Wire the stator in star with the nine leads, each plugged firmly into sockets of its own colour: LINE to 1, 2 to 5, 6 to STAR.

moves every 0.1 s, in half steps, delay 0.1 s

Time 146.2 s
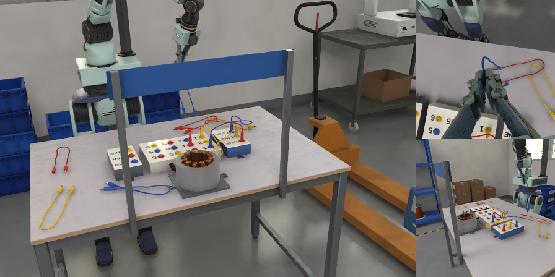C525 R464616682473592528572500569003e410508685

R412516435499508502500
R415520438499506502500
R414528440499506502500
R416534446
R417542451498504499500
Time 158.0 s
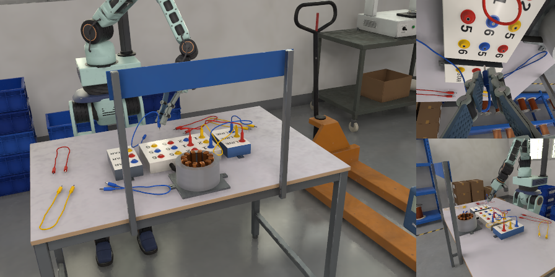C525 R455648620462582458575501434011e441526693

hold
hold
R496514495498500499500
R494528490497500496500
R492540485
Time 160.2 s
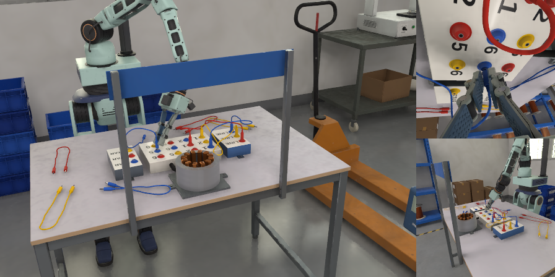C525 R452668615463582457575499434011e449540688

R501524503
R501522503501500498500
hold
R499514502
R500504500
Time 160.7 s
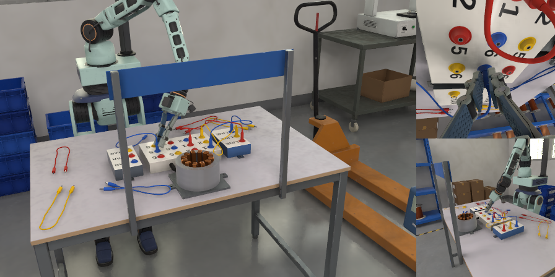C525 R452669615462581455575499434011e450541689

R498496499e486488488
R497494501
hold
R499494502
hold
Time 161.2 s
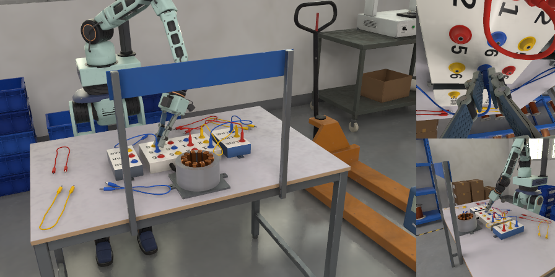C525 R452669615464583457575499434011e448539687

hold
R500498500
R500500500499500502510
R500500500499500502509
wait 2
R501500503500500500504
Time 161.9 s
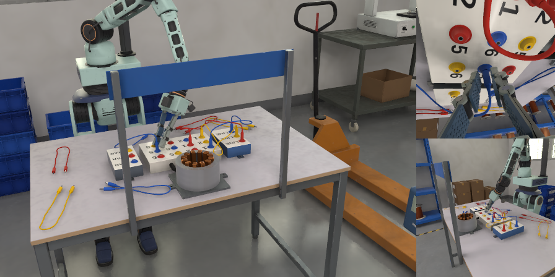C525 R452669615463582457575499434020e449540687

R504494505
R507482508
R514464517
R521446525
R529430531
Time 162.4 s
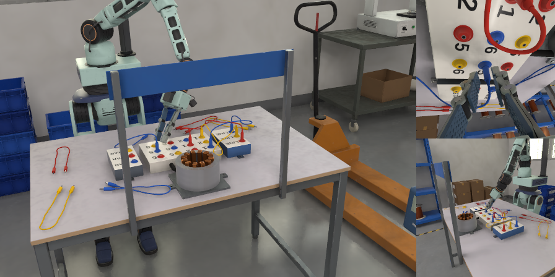C525 R455661618463582456575499434024e447534691

R530420537503500499506
R519422537507500495500
R503432536515502490500
R484452534525502479500
R464472533534500471500
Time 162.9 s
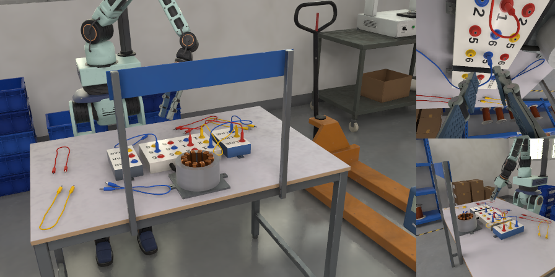C525 R458642628471589466575499434030e433517694

R452484533539500466500
R450492534542500464500
R450498534542502464500
R451500533542502464500
R451502533542500464500
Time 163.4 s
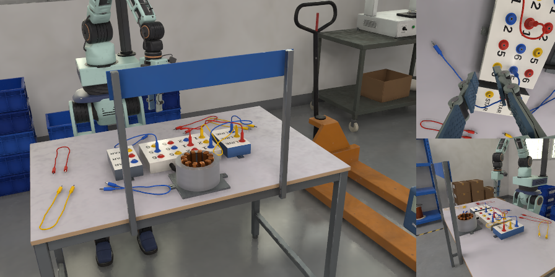C525 R445640638503600502575499434030e404506683

R451504533542500464500
R451508533543500462500
R451516533543500462500e405540428
R451532533542500464500e406560418
R451546533542502464500
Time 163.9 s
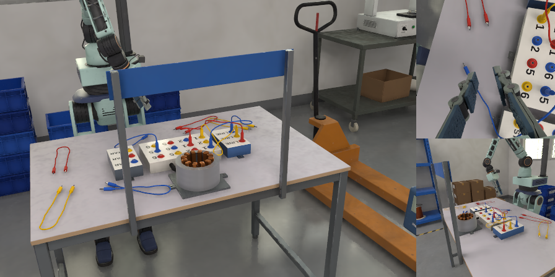C525 R431644648535585539575499434030e379515666

R455552533540502464500
R458552532536500467500
R468542526527500476500
R481528515517500486500
R492514507507500495500
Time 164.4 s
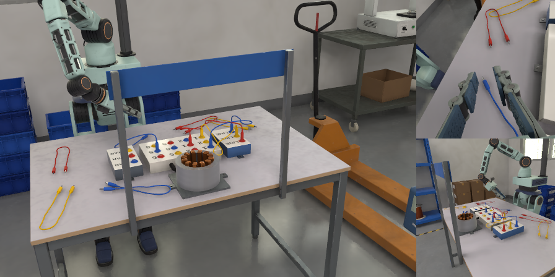C525 R421656655555558560575499433030e361538648

hold
R500500500
hold
R500500500500498500500
R504504502500492500500
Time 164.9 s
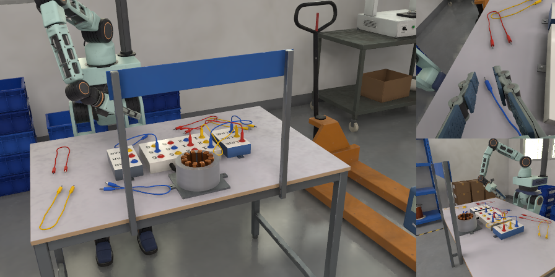C525 R421657655554558561575499434030e360539648

R507510504502484501500
R511522506501476503500
R514536508499470502500
R513556505500476500500
R508570502500486500500
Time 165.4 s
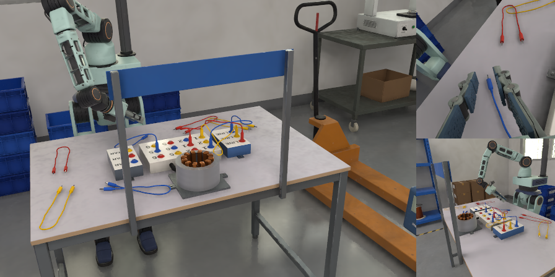C525 R424665657540558571587501451030e370548642

R502562501
R502544501
R500522500
hold
hold
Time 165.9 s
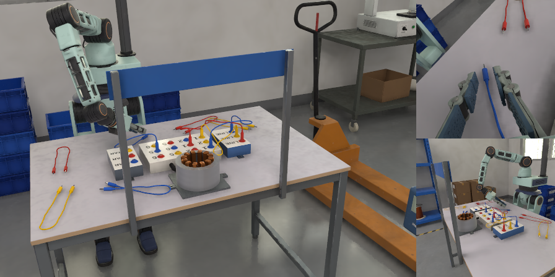C525 R424675657538558572588501453030e372557638

hold
hold
R500500500500498500500
R500498500
R500498500500500500500
hold
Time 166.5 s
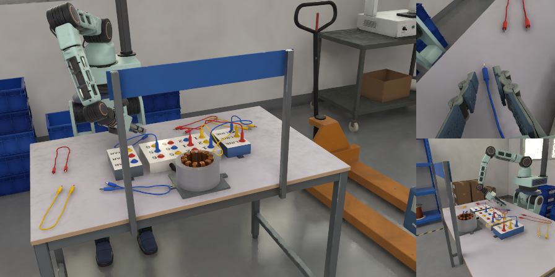C525 R424675657537558572589500454030e372557639

hold
R505508507500500500494
R508514518
R510522528500502500500
R512528532
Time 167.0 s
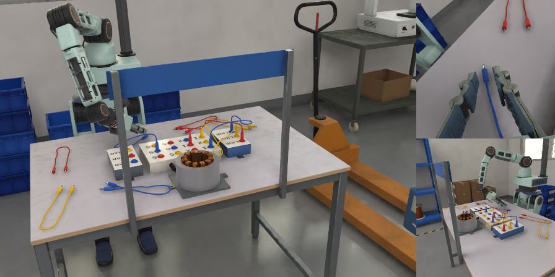C525 R425677659538558572588500453024e373558638

R509528525
R506524514
R502518505500502500500
R501512503
hold
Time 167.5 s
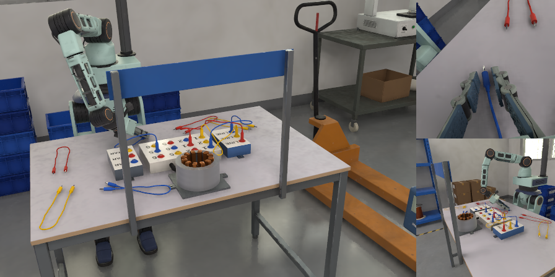C525 R427683664539558572588500452024e373563637

hold
R501500498500500500476
hold
R500500500
hold
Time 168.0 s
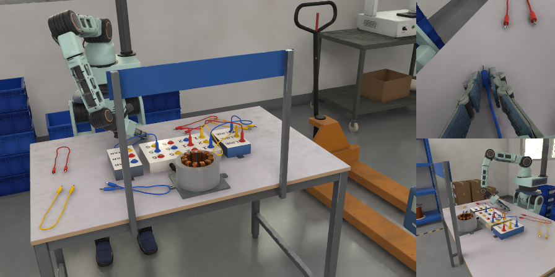C525 R427684664539558572588500452012e373563637

hold
hold
hold
R500506500
R500510500
R500512500
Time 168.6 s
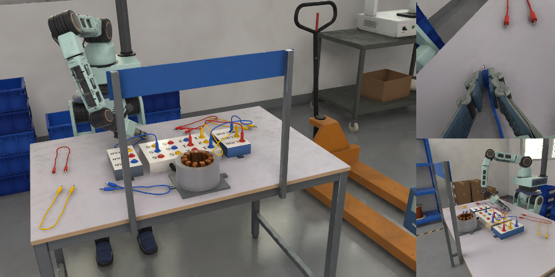C525 R427684664539557572588500452011e373563637

hold
hold
R500500500
R500484500
R500454500e492456511
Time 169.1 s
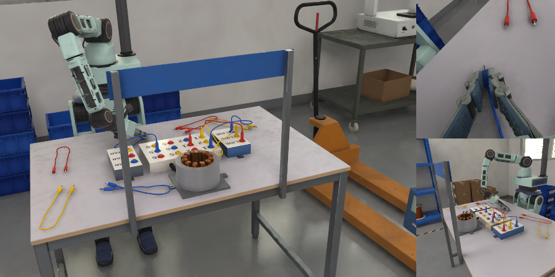C525 R427684664539558572588500452011e373562637

R500426500e490434519
R500406500499498502500e494416528
R504396500499498502500
R505392498
R504390497500498500500
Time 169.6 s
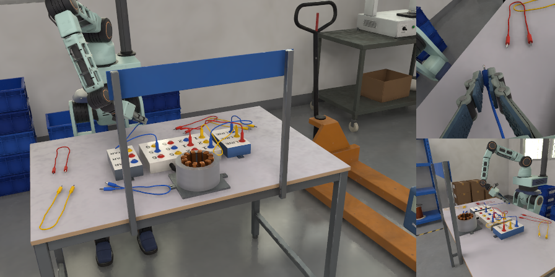C525 R428660664538560570588500452011e372539646

R504392497497498501500
R508396498496498503500
R519418494487498507500
R532440488478496511500
R545466483467492519500
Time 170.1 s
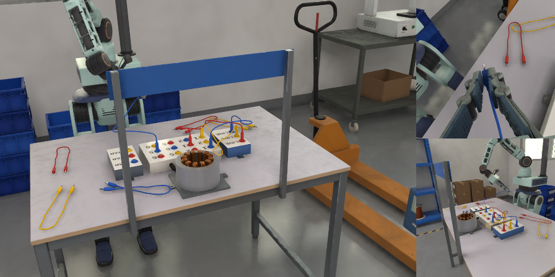C525 R431634662534568565588500453011e376516663

R554488479458492523500
R560496478454492523500
R558496477452492522500
R559496475450490521500
R560498478451490519500
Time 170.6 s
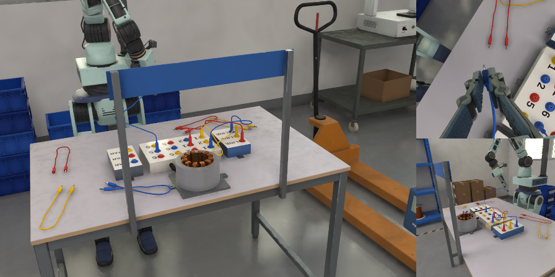C525 R446630656513593534592501460011e393505681

R560500478451492519500
R560500478449492518500
R559500479449492518500
R557500478449492518500
R557504478448490517500
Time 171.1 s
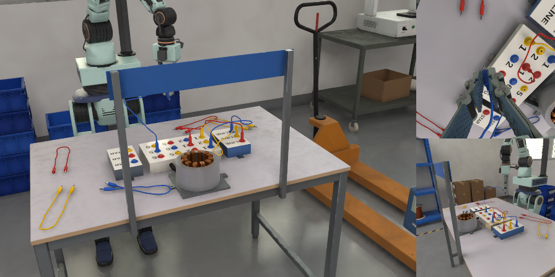C525 R463630650494599488595502468011e411504694

R557508478449490515500e576524536
R549520481455492512500
R537540481463494510500
R524562485474496506500
R511576492485498503500
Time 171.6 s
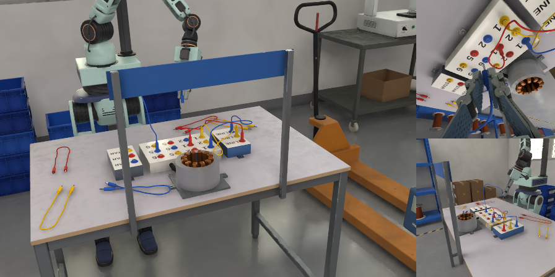C525 R476634646486586451596501474011e428511700

R502564496
R498540499497500501500
R496518498
hold
hold
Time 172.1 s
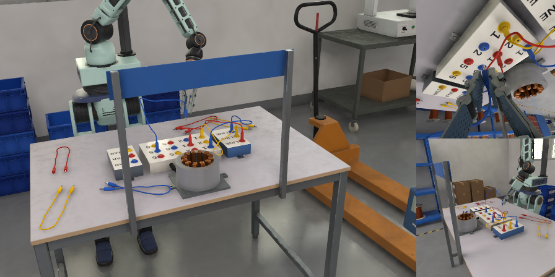C525 R478648645485582445597501475011e439520701

hold
R499502502
R496516498
R491532495
R489546492501500498500
